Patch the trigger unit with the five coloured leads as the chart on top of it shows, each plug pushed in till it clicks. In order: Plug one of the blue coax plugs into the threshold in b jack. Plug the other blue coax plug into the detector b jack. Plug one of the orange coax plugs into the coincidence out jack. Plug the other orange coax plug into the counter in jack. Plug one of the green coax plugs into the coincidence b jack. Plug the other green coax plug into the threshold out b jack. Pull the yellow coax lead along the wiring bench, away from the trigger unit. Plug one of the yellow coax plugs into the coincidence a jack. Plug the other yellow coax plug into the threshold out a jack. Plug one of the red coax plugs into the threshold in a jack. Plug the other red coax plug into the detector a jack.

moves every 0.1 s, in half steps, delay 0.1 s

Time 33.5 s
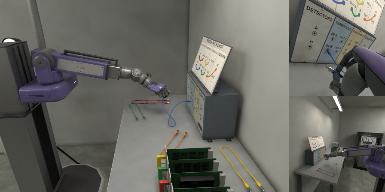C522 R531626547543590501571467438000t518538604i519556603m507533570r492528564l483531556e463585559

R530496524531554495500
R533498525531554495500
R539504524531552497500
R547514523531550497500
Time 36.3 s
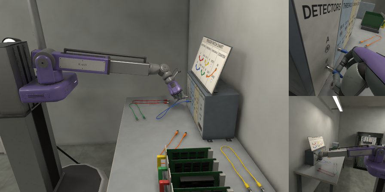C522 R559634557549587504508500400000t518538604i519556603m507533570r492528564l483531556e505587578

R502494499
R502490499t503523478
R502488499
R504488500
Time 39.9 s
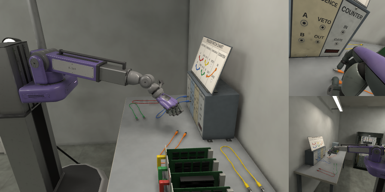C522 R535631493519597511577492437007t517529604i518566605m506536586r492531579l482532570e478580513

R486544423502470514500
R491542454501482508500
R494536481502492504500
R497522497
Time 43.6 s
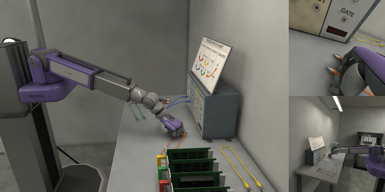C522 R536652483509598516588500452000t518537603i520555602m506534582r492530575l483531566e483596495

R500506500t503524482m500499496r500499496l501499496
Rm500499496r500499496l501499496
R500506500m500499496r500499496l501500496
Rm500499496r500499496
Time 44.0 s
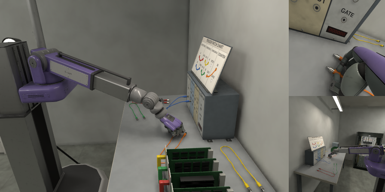C522 R536651483509598516588500452000t518538604i519555602m506533577r492529570l484530561e483596495

Rm501499496r500499496l500500498
Rm501499496r500500496l500500498
hold
Rt503523481m500501498r500500497
hold
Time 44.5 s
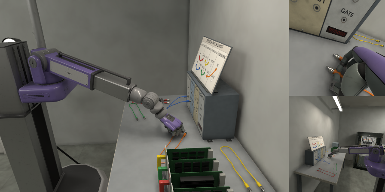C522 R536651483509598516588500452000t518538604i519555602m507532571r492528565l484531556e483596495

hold
R500494500
R500484500
R501468502499502498500
R500452504498506496500
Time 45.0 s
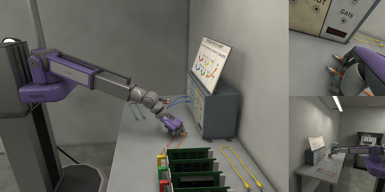C522 R536650483508598516588500452000t518538604i519556603m507533571r492528565l484531556e483595495

R501442513497520493500
R503442523497536488500
R505448531497548484500
R506456534500552480500
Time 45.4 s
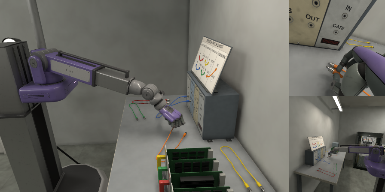C522 R537640485515598512580495441000t518538604i519556603m507533571r492528565l484531556e482587501

R511462535504554479500
R513468536506556480500
R515474535511556480500
R517480534514554481500
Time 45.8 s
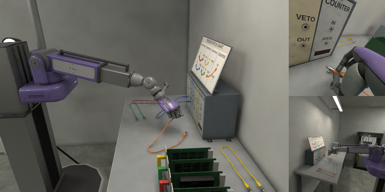C522 R539632492532595506551488415000t518538604i519556603m507533571r492528565l484531556e482584517

R523484532518554481500
R531494530519550483500
R546512526518540486500t502523480m500500499r499501498
R556530517513528490500
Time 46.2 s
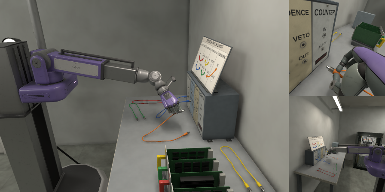C522 R545629499545589502515494401000t518538604i519556603m507533571r492528565l484531556e490583529

R550534509508516494500
R536528502
R518514501
R506504499
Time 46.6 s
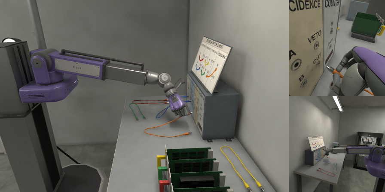C522 R555635501550587501501500400000t518538604i519556603m507533570r492529564l483531556e502588532

hold
hold
hold
hold
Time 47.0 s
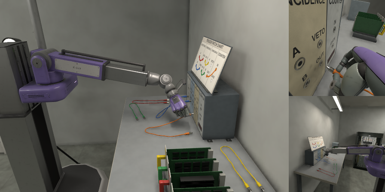C522 R556636501549587501501500400000t518538604i519556603m507533570r492529564l483531556e503589532

hold
R504490498500496500500
R511486500500492500500
R513488499
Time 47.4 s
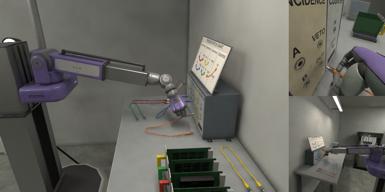C522 R556635501549587501502500400000t518538604i519556603m507533570r492529564l483531556e503588531

R511494500
R511498500
R511498500t502523479i505479483
hold
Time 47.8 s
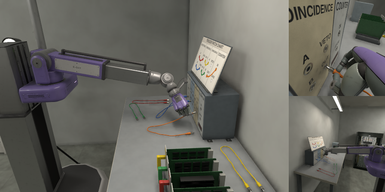C522 R559634501549587503505500400000t518538604i519556603m507533570r492529564l483531556e505587531

hold
hold
hold
R500494500
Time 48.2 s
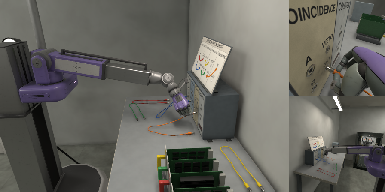C522 R560634501549587503505500400000t517538604i519556603m507533570r492529564l483531556e506587531

R500490500
R503488501
R504488500
R507488501
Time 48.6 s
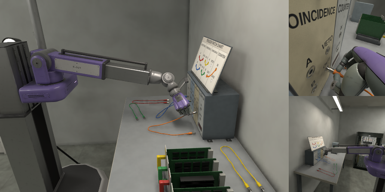C522 R560633501549587503505500400000t516538604i519556604m507533570r492529564l483531556e506586531

R512490502
R514492503
R516494502
R518496501
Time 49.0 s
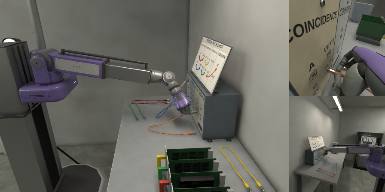C522 R561632501549587502505500400000t515539604i519557604m507533570r492529564l483531556e507586531

R518498501
R519498503t508522481i506478479
R519500503
hold
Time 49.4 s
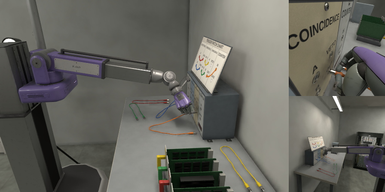C522 R562631501549587502505500400000t513539604i519557604m507533570r492529564l483531556e508585531

hold
hold
hold
hold
